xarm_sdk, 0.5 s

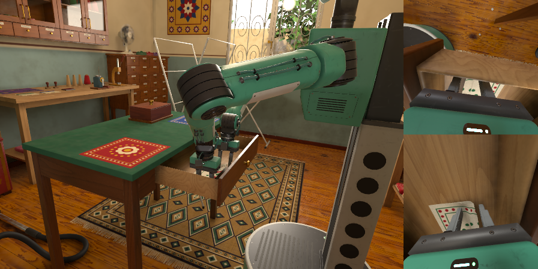R 431 20 678, 1 12 -99, -100 0 -1, 40. L 436 242 680, 0 -13 -99, 100 -1 0, 40. Base. Camera 117 1035 1148, 38 -88 -29, -91 -41 4
right.set_servo_cartesian([430.7, 19.7, 678.2, -179.7, 6.7, -90.1])
right.set_gripper_position(307)
left.set_servo_cartesian([436.0, 242.2, 680.2, 179.8, 7.4, 89.7])
left.set_gripper_position(307)
base.move(0.0, 0.0, 0.0)

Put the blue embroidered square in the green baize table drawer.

right.set_servo_cartesian([430.1, 19.4, 712.2, -179.7, 6.8, -90.1])
left.set_servo_cartesian([435.8, 242.1, 714.6, 179.8, 7.4, 89.7])
base.move(-0.2, -0.1, 0.0)
